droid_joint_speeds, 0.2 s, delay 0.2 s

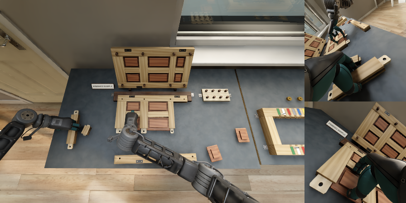R joints 11 -1 -64 94 -25 -82 64, 373 118 39, 2 0 -100, 100 0 2, 57, tips 15 11 124, 24 83 126, 7 84 126, -10 40 66. L joints -13 66 -11 87 106 -69 -103, 340 457 27, 0 0 -100, -3 100 0, 32, tips 15 -24 124, 24 -71 125, 5 -71 125, -10 -41 61. Torso joints 427. Base. Head 0 69. Camera 214 0 785, 36 0 -93, 0 -100 0

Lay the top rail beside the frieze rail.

[-0.17, 0.57, 0.07, 0.67, 0.17, -0.05, -0.11, 0.40, 0.000, 0.000, 0.000, 0.000, -0.039, 0.002, -0.005, -0.042, -0.003, 0.000, 0.000, 0.000, 0.15, 0.06, -0.21, 0.49, -0.12, 0.24, 0.51, 0.82, 0.000, 0.000, 0.000, 0.000, 0.000, 0.000, 0.000, 0.000, 0.000, 0.000, -0.005, -0.010, 0.003, 0.000, 0.000, 0.00, 0.00, 0.00]
